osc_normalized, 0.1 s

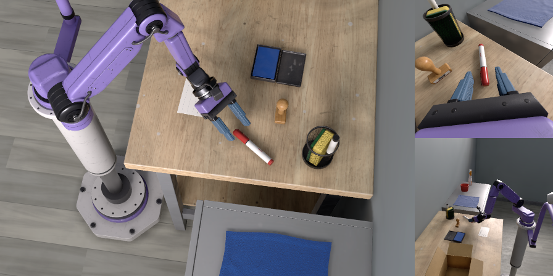R 479 -26 918, 66 -48 -58, -59 -81 0, 50. Camera 526 -627 2242, -8 39 -92, 99 14 -3

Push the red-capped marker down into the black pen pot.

[0.007, -0.006, -0.027, 0.000, 0.000, 0.000, -0.06]
